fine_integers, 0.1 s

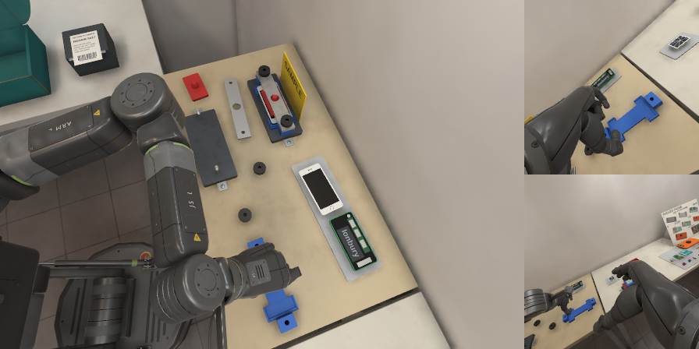R 387 -201 1161, 39 70 -60, 90 -44 7, 96, tips 15 -12 123, 21 106 124, 4 106 125, -13 107 122, -28 104 102. L 549 53 941, 0 0 -100, -98 -22 0, 30, tips 16 -16 109, 16 -77 108, 6 -44 74, -10 -40 66, -22 -39 59. Camera 525 40 1525, 5 37 -93, 100 -6 3
38658,-20147,116133,-20843,-13528,-11056,9600,1494,-1204,12306,2112,10566,12424,394,10634,12532,-1255,10669,12162,-2816,10436,10223,54880,5297,94065,24542,-19604,-64,2968,1562,-1573,10875,1629,-7695,10830,633,-4387,7393,-995,-4027,6553,-2173,-3934,5947

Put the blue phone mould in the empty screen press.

38649,-20417,116222,-20861,-13536,-11064,9600,1492,-1200,12307,2112,10562,12425,393,10631,12533,-1256,10666,12164,-2816,10434,10224,55841,5074,90649,25275,-18783,-29,2837,1562,-1573,10675,1529,-7795,10730,632,-4302,7443,-995,-4027,6653,-2151,-3935,5938
